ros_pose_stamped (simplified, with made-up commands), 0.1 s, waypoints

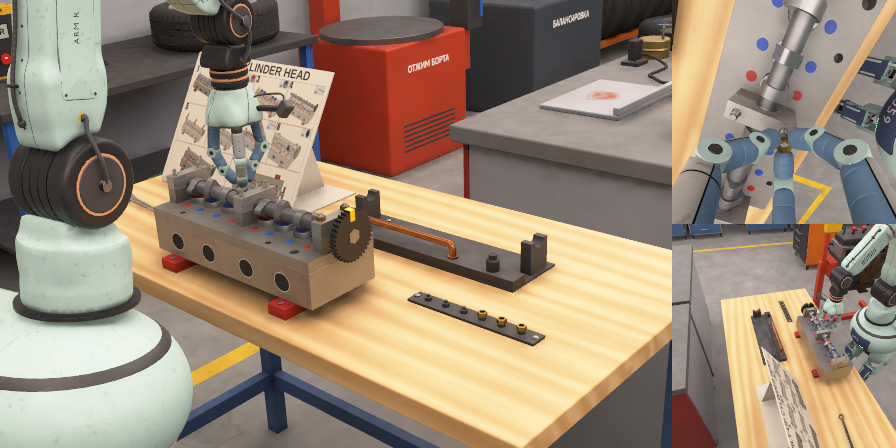R 293 -21 185, 1 0 -100, -94 33 -1, 9, tips 0 -12 146, 11 7 147, -11 6 146. Base. Camera -793 -885 655, 78 50 -38, 51 -86 -6
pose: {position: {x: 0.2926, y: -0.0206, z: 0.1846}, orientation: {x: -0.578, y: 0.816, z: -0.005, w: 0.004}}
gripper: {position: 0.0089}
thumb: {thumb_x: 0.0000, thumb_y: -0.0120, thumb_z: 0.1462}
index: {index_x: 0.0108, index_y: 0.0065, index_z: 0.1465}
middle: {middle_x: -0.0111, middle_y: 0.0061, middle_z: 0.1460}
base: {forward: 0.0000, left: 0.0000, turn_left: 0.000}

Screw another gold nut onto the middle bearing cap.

pose: {position: {x: 0.2915, y: -0.0172, z: 0.1798}, orientation: {x: -0.590, y: 0.807, z: -0.001, w: 0.004}}
gripper: {position: 0.0000}
thumb: {thumb_x: 0.0000, thumb_y: -0.0066, thumb_z: 0.1443}
index: {index_x: 0.0041, index_y: 0.0030, index_z: 0.1434}
middle: {middle_x: -0.0053, middle_y: 0.0028, middle_z: 0.1428}
base: {forward: 0.0001, left: 0.0001, turn_left: 0.000}
